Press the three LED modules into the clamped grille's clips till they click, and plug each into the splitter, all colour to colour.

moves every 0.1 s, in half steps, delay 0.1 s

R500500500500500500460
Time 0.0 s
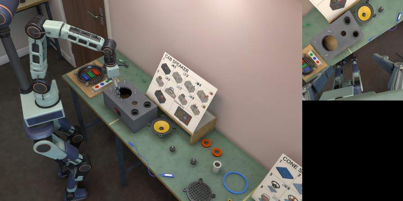C547 R453805557501600500537499407138e368712566

R499502504500498500460
R499504511500494500460
R494512531500488500460
R491524555500482500460
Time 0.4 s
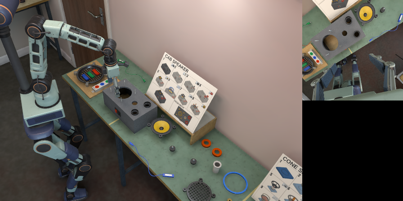C547 R453805559501600500540499408109e368712566

R487534579500474500460
R485540594500468500460
R481544601500466500460
R482544603500464500471
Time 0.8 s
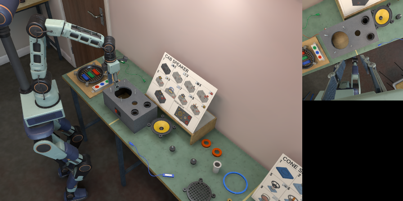C547 R450813577501600500558499419051e368712568

R483542601502464499500
R484544602502464501500
R482544603501464502500
R482544605502464499500
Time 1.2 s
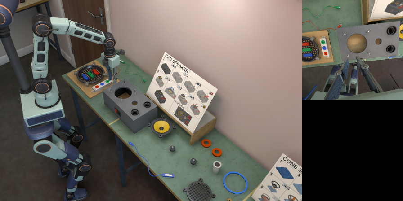C547 R446823600500600500578499438030e372713572

R483544601502466499500
R483544601502464499500
R484544604502464499500
R484544602502464499500
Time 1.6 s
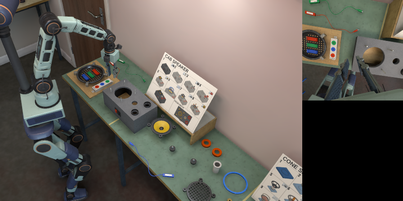C547 R443833622501600500592499461030e380716579

R484544602502464499500
R484544602502464499500
R483542601502466499500
R484544602502464499500
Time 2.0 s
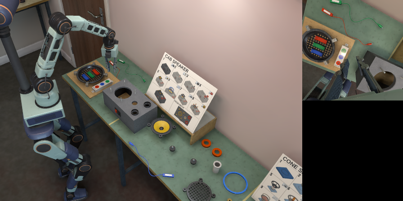C547 R439842645501600500599499487030e389722590

R484544602502464499500
R484544602500464500500
R485544600502466499500
R484544602502466499500
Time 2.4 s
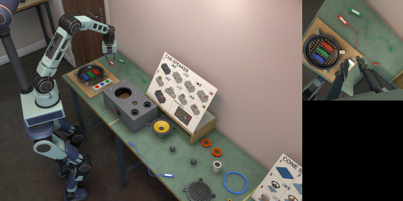C547 R436852668500600499599500515030e396732604

R483544601502466499500
R483544601502464499500
R485544602502464499500
R485542600502466499500
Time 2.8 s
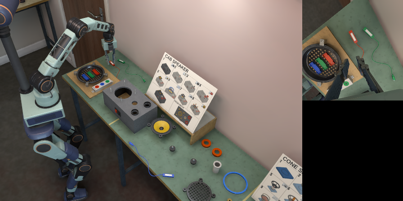C547 R432862690500600499592500540030e401747619

R485542587502470499500
R490540567502476499500
R495530541502486499500
R499520517502494499500
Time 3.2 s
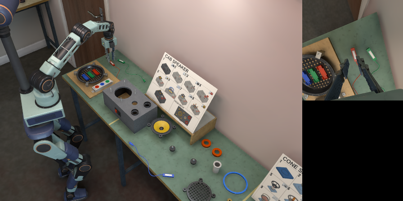C547 R430871707500600499581501558030e401764632

R501510504
hold
hold
hold
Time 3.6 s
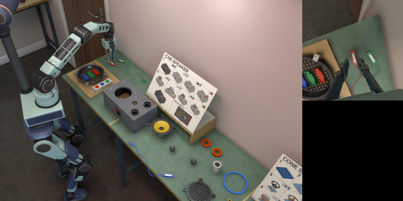C547 R429873708500600500580500559030e401767633

hold
R504514501502500499500
R507526502
R507530502
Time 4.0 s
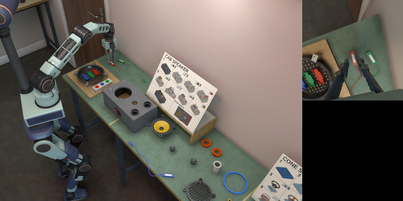C547 R430874708500600500580500559030e401768633

R503526503
R501520502
R500512500
hold
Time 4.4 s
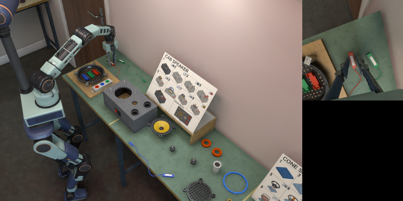C547 R431879709500600500580500559030e402772635

hold
hold
R500500500500500500470
hold
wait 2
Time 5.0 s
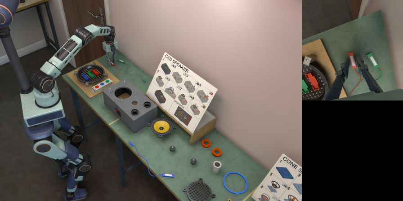C547 R431880709500600500580499559022e402772635

hold
hold
hold
hold
R498476499
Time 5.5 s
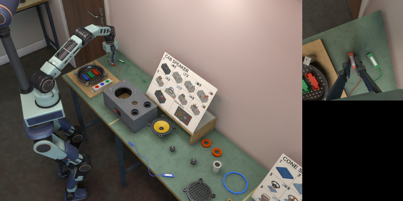C547 R431880709500600500580499559016e402772635

R491454490500498500500
R466448462500496500500
R441460432
R428468416498496501500
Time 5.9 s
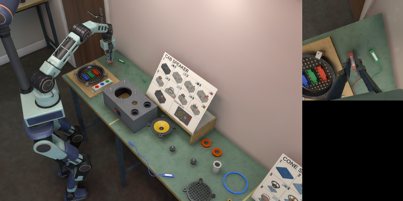C547 R424871701501600501579499561016e400757628

R426472415499496502500
R426478415499496502500
R429484418499496502500
R447506438496496501500
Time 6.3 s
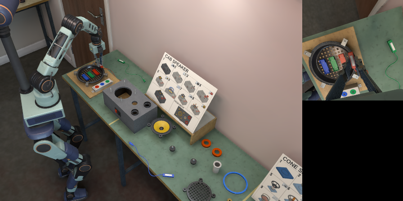C547 R410866685501600502578498563016e395742619

R469526463496496501500
R485530485
R495522495
R500512500
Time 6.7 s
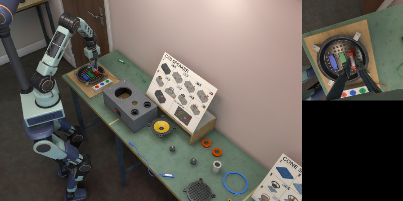C547 R403870678500600500576500565016e392738617

hold
hold
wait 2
R501500502
R503502503
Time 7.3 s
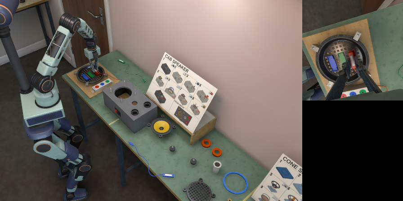C547 R403871678500600500576500565016e392739617

R505506503
R504506501502500499500
R502510501
R500514500
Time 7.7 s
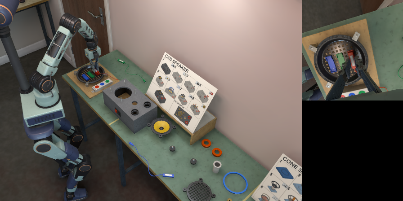C547 R404873679500600501576499565016e393740618

R500516500
R500516500
R500514500
R500518500
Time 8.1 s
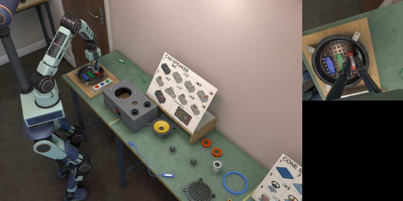C547 R404875679500600501576499565016e393741619

R500520500
hold
hold
R500514500
R500508500
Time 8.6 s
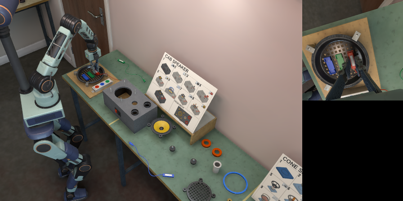C547 R404875679500600501576499565016e393741619

R500502500
R500496500
hold
hold
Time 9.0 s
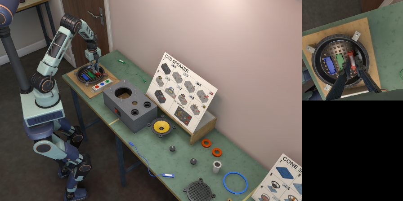C547 R404875679500600501576499565016e393741619

R500498500500500500514
hold
hold
hold
